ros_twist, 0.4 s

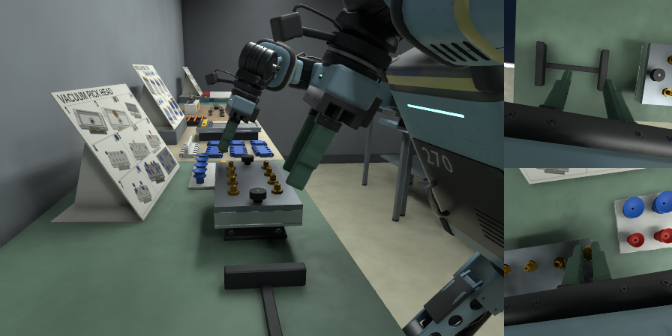R 545 -216 134, 40 3 -92, 7 -100 0, 12. L 459 211 196, 42 -5 -91, -11 -99 1, 46. Base. Camera 541 596 309, -8 -96 -28, -100 8 0

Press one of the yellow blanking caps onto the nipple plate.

right_twist: {linear: {x: -0.025, y: 0.230, z: 0.067}, angular: {x: 0.01, y: 0.00, z: 0.46}}
right_gripper: {position: 0.000}
left_twist: {linear: {x: -0.001, y: -0.001, z: 0.001}, angular: {x: 0.00, y: 0.00, z: 0.00}}
left_gripper: {position: 0.046}
cmd_vel: {linear: {x: 0.000, y: 0.000}, angular: {z: 0.000}}
